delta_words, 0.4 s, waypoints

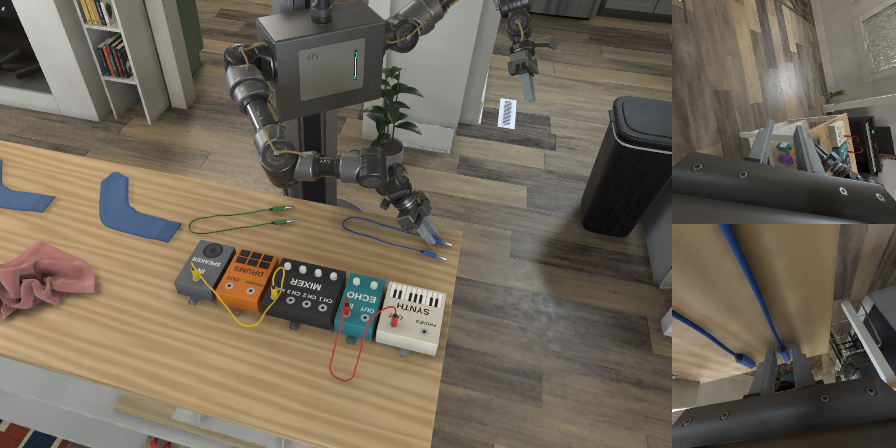R 268 1041 972, 59 77 -26, 40 0 92, 21. L 561 807 1305, 13 64 -76, -57 -58 -58, 28. Base. Camera 1058, 0 71 70, 100 0 0

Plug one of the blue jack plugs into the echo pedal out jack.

R left 1 up 3 close 21 L right 0 B500500500
